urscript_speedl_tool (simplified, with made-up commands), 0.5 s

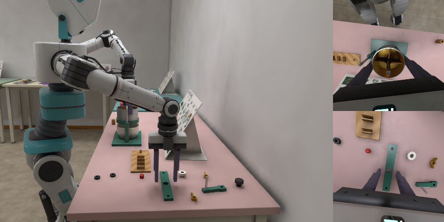R 13 438 834, 0 100 0, 100 0 10, 56. L -197 308 1323, 0 100 0, -35 0 94, 110. Base. Camera 474, 1 23 97, 100 -4 0

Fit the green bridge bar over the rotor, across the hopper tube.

right: speedl(in_tool([0.008, 0.003, 0.042, 0.00, 0.00, 0.02]), a=5)
right: rq_move(216)
left: speedl(in_tool([-0.001, -0.001, -0.003, 0.00, -0.01, 0.00]), a=5)
left: rq_move(7)
set_base([0.000, 0.000, 0.000])
